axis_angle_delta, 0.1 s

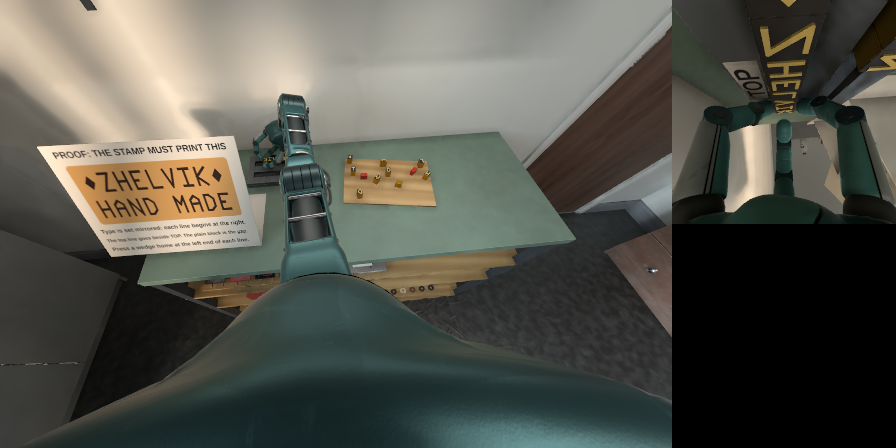R 709 179 46, -6 68 -73, -84 37 41, 22, tips 0 -22 151, 22 13 151, -10 6 147. Base. Camera 96 -7 599, 50 -5 -86, -11 -99 0

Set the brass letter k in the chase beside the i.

position: 0.0 0.0 -0.1; rotation: -0.31 0.90 -0.30 0.1; gripper: 2.5; thumb: 0.0 -0.6 0.2; index: -0.1 -0.1 0.1; middle: 0.0 0.0 0.0
base: 0.0 0.0 0.0
